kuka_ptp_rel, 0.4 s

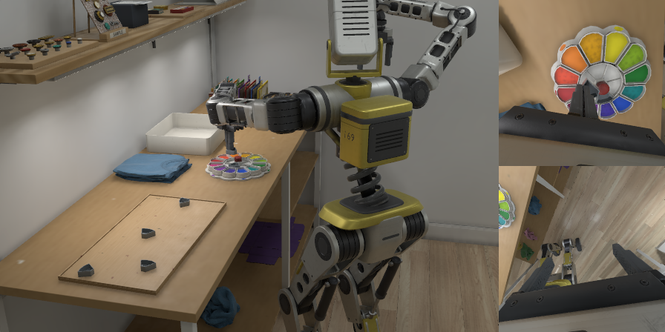R joints -7 127 31 106 -48 97 -149, 341 -317 1154, 0 0 -100, 0 -100 0, 110. L joints 80 14 -81 48 78 -88 -43, 590 130 857, 0 0 -100, -97 -23 0, 1. Torso joints 374. Base. Camera -1305 1032 1588, 83 -43 -36, -47 -88 -2

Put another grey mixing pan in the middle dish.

L: PTP_REL {A1 -1.28, A2 -0.54, A3 -0.44, A4 -0.79, A5 -0.99, A6 1.41, A7 -0.62}
L: GRIP(0.0)
